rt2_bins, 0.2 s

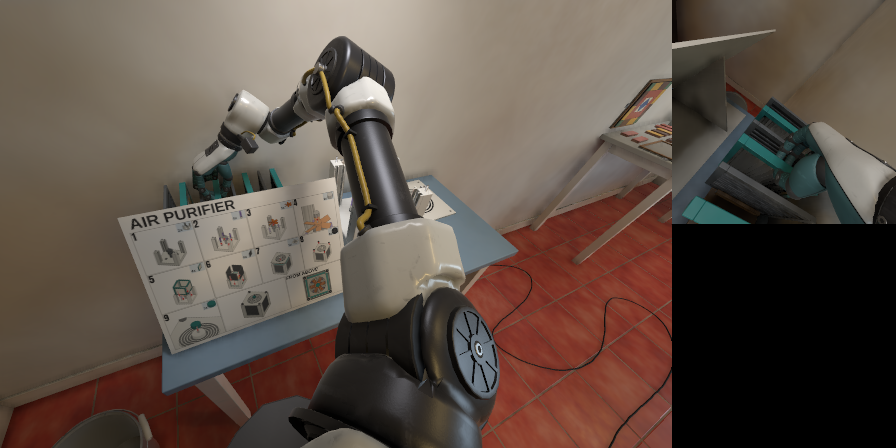R 550 -439 169, 0 0 -100, 64 77 0, 10, tips 16 37 123, 23 62 125, 4 62 124, -10 40 66, -21 39 60. Base. Head -64 42. Camera 77 -81 610, 26 -66 -70, -89 -44 9

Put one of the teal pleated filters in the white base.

0 128 128 128 128 128 128 255 128 128 128 128 128 128 128 128 128 128 128 128 128 128 128 128 128 128 128 128
